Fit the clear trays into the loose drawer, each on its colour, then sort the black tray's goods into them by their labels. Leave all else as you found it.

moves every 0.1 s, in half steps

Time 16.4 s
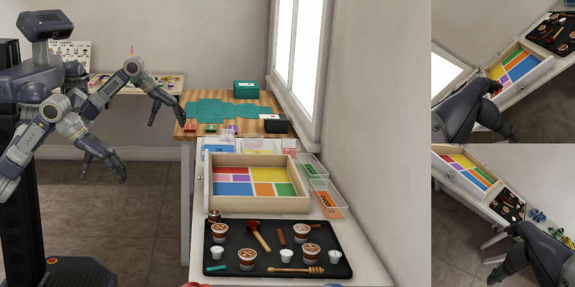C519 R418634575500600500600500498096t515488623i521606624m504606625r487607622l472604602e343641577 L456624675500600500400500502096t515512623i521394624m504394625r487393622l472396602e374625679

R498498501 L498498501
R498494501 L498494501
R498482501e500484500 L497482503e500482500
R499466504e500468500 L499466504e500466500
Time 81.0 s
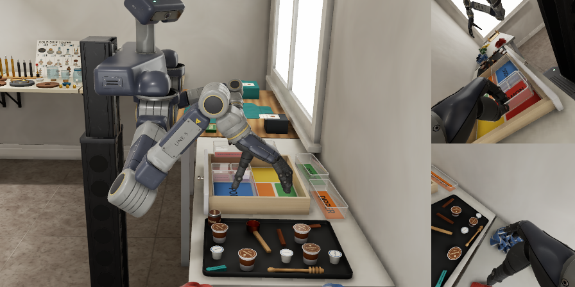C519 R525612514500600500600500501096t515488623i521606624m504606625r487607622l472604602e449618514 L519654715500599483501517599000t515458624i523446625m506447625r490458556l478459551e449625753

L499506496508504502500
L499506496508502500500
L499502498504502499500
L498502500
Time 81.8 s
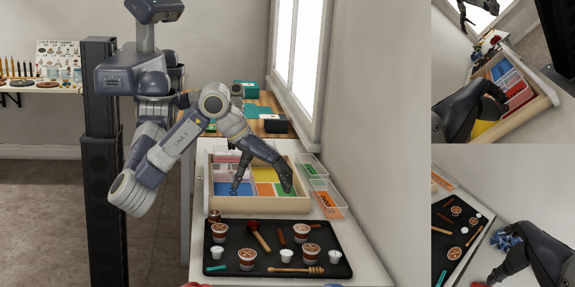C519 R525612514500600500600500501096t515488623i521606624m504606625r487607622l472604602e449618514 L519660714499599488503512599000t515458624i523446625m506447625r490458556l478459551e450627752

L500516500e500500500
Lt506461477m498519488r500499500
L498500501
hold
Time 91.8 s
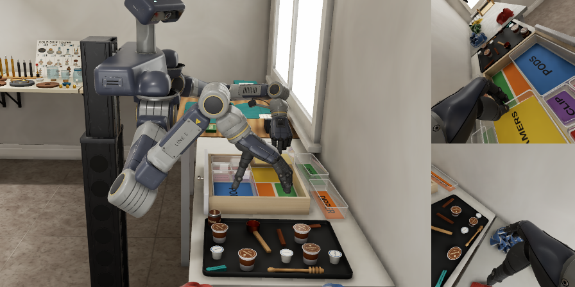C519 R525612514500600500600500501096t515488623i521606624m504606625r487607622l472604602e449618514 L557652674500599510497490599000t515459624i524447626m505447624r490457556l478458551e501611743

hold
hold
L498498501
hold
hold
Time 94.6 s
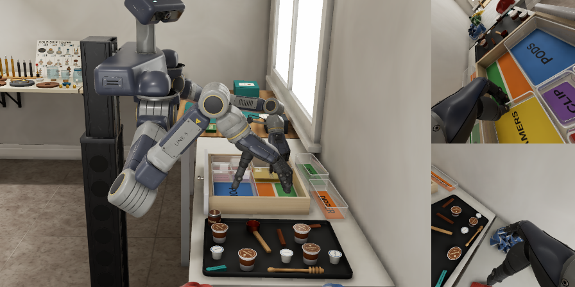C519 R525612514500600500600500501096t515488623i521606624m504606625r487607622l472604602e449618514 L557669677502599510491490599000t515459624i524448625m507446624r490457556l478458551e495619744

L498514501
L500504502
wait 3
Lt503477490i497511495m498509495
Lt500499500i500501500m500501500
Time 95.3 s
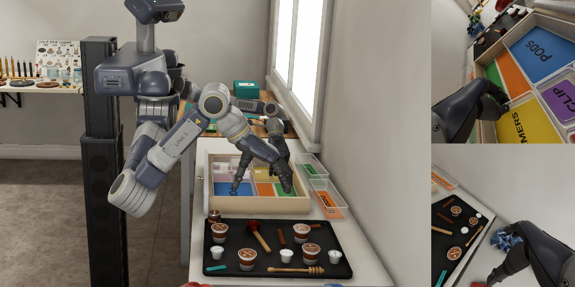C519 R525612514500600500600500501096t515488623i521606624m504606625r487607622l472604602e449618514 L557671677502599510491490599000t515459625i525448625m507446625r490457556l478458551e495620744

Lt500501500i500499500m500499500
Lt500502500i500497500m501498500
Lt500503499i500496499m500497499
Lt500508499i499492500m500492500r500501502l500500501
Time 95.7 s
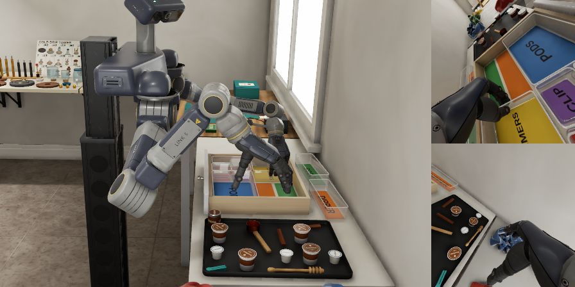C519 R525612514500600500600500501096t515488623i521606624m504606625r487607622l472604602e449618514 L557671677502599510491490599003t515462625i525445625m508444625r490457556l478458551e495620744

Lt500507499m499493500r500504504l500500503
Lt500504500m499497501r500501505l500501504
Lr500501503l501502506
Lr500499504l501502504
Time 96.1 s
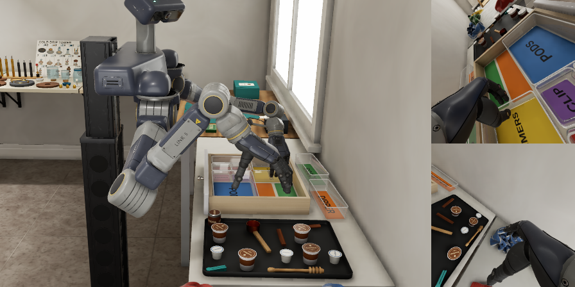C519 R525612514500600500600500501096t515488623i521606624m504606625r487607622l472604602e449618514 L557671677502599510491490599016t515469624i524438626m507437625r490459560l478459555e495620744

Ll501501503
Lr500500503
Ll500500501
Lr500500502
Lr500501502
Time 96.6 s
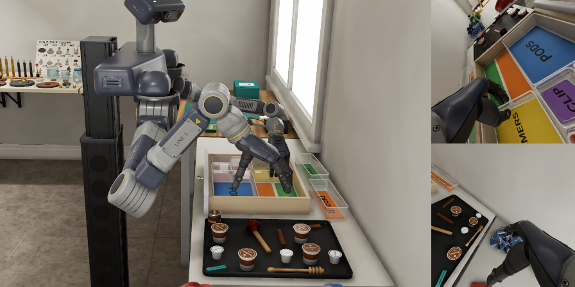C519 R525612514500600500600500501096t515488623i521606624m504606625r487607622l472604602e449618514 L557671677502599510491490599016t515469624i524438626m507438625r490459565l478461559e495620744

L498486501
L498462501
L503444505500494500500
L510438511498484500500
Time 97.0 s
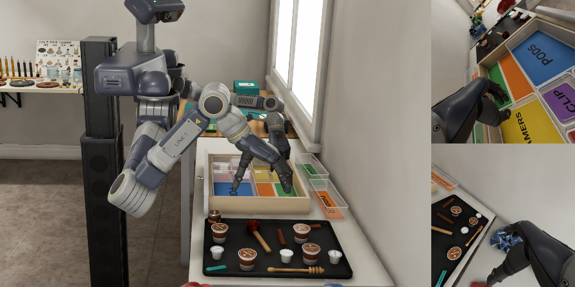C519 R525612514500600500600500501096t515488623i521606624m504606625r487607622l472604602e449618514 L557664678502599510489490599016t515469624i524438626m507438625r490460566l478461559e496617745

L519450515494474499500e497478514
L524476520494466500500
L525496523494464500500
L525500523492464498500
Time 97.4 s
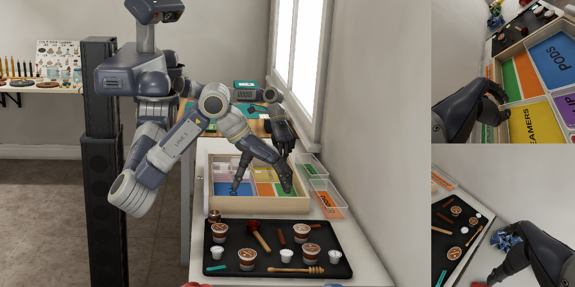C519 R525612514500600500600500501096t515488623i521606624m504606625r487607622l472604602e449618514 L562658681500600506466494594016t515469624i524438626m507438625r490460566l478461559e494615747

L526500521493464496500
L526500521495462497500
L526498521495462497500e486500507
L523498522495464497500
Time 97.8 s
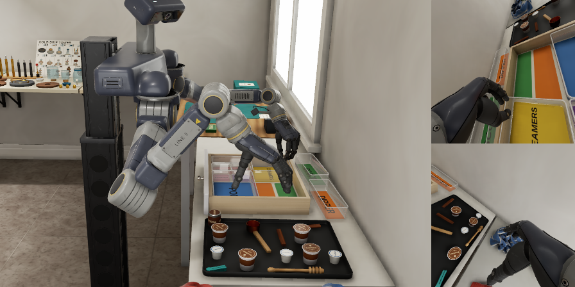C519 R525612514500600500600500501096t515488623i521606624m504606625r487607622l472604602e449618514 L568658686501600501441499581016t515469624i524438626m507438625r490460566l478461559e490617748

L523500522495464495500
L524500520495464495500
L526498521495464495500
L526498521495464495500
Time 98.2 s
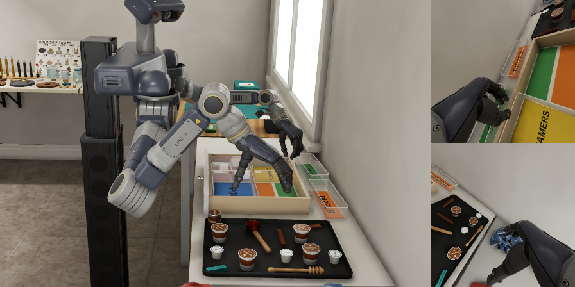C519 R525612514500600500600500501096t515488623i521606624m504606625r487607622l472604602e449618514 L574658690504600498421504561016t515469624i524438626m507438625r490460566l478461559e487618749

L524500520495464495500e498502501
L524500520497464495500
L524498520498464493500
L524498519498462493500
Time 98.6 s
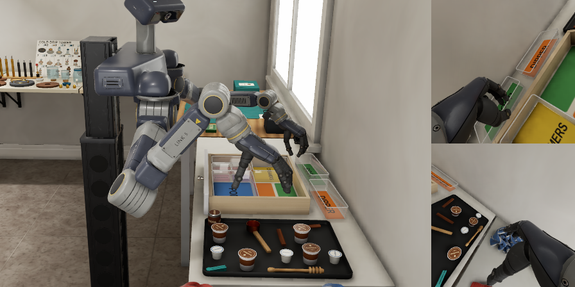C519 R525612514500600500600500501096t515488623i521606624m504606625r487607622l472604602e449618514 L580658695509600497407509537016t515469624i524438626m507438625r490460566l478461559e487619749

L524500520498462493500
L526498521498464493500
L524498520498464493500
L524500520500464494500
